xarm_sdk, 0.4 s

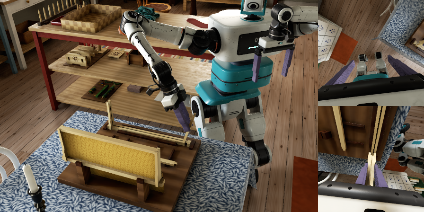R 311 -397 127, 26 32 -91, -77 63 0, 24. L 303 -36 284, 0 0 -100, 0 -100 0, 128. Base. Camera 1254 -806 909, -80 24 -55, 31 95 -3
right.set_servo_cartesian([311.3, -397.2, 126.7, 179.8, 24.6, -129.3])
right.set_gripper_position(158)
left.set_servo_cartesian([303.2, -35.5, 284.4, 180.0, 0.0, 0.0])
left.set_gripper_position(850)
base.move(0.0, 0.0, 0.0)

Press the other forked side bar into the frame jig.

right.set_servo_cartesian([310.0, -394.2, 123.6, 179.7, 24.7, -129.3])
right.set_gripper_position(5)
